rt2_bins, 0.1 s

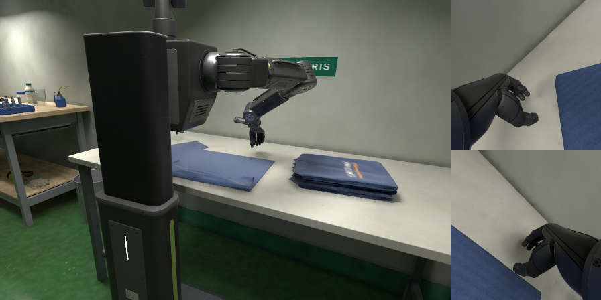R 583 -133 67, -1 0 -100, 100 -3 -1, 36, tips 13 15 104, 18 63 105, 3 64 106, -11 64 102, -24 65 92. L 667 359 66, -1 0 -100, -100 4 1, 36, tips 12 -15 105, 18 -64 105, 3 -64 105, -10 -64 102, -23 -66 92. Base. Camera -582 -462 408, 88 37 -30, 39 -92 1

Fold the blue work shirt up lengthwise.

0 126 128 129 128 127 128 140 128 128 128 128 128 128 128 128 128 128 128 128 128 128 128 126 128 130 128 127 128 141 128 128 128 128 128 128 128 128 128 128 128 128 128 128 128 128 128 128
